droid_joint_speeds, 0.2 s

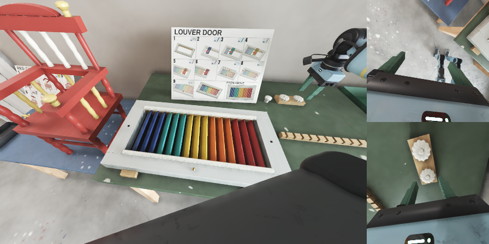R joints 127 71 -97 51 -88 90 -87, 492 -691 910, 2 -1 -100, 92 -40 2, 52. L joints 147 79 -88 131 113 -107 55, 341 351 1029, 0 0 -100, 0 -100 0, 110. Torso joints 363. Base. Camera 203 -21 1259, 61 -18 -77, -28 -96 0

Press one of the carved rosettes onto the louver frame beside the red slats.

[-0.10, -0.05, -0.01, -0.05, 0.04, -0.05, 0.00, 0.52, 0.00, 0.00, 0.00, 0.00, 0.00, 0.00, 0.00, 0.00, 0.000, 0.000, 0.000, 0.00]
